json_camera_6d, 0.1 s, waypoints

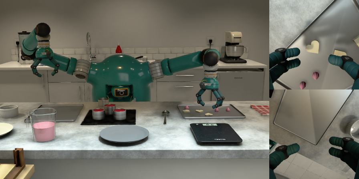R -461 -73 1632, 2 98 20, -83 12 -54, 55, tips 0 -36 135, 12 36 135, -12 36 135. L 363 84 1529, 1 98 20, -70 -13 70, 51, tips 0 35 131, 12 -33 132, -12 -33 133. Base. Camera 448, -1 -98 -21
{"right": {"position": [-0.461, -0.073, 1.632], "rotation": [0.558, 0.157, -0.815, -0.830, 0.125, -0.544], "gripper": 0.055, "thumb": [0.000, -0.036, 0.135], "index": [0.012, 0.036, 0.135], "middle": [-0.012, 0.036, 0.135]}, "left": {"position": [0.363, 0.084, 1.529], "rotation": [-0.717, 0.142, -0.682, -0.697, -0.134, 0.705], "gripper": 0.051, "thumb": [0.000, 0.035, 0.131], "index": [0.012, -0.033, 0.132], "middle": [-0.012, -0.033, 0.133]}, "base": [0.000, 0.000, 0.000]}

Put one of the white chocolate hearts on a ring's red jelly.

{"right": {"position": [-0.461, -0.073, 1.632], "rotation": [0.558, 0.157, -0.815, -0.830, 0.125, -0.544], "gripper": 0.055, "thumb": [0.000, -0.036, 0.135], "index": [0.012, 0.036, 0.135], "middle": [-0.012, 0.036, 0.135]}, "left": {"position": [0.365, 0.099, 1.533], "rotation": [-0.729, 0.140, -0.670, -0.684, -0.137, 0.716], "gripper": 0.051, "thumb": [0.000, 0.036, 0.132], "index": [0.012, -0.034, 0.133], "middle": [-0.012, -0.033, 0.133]}, "base": [-0.001, 0.000, 0.000]}
